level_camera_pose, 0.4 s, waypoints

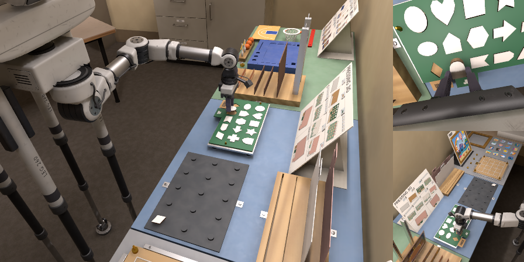R 90 729 1057, 0 100 -1, -35 -1 -94, 33. Base. Camera 786, -5 63 78, 100 8 0
R522682514500600499465499406033 B500500500

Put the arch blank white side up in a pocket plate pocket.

R523685514500600500464500407023
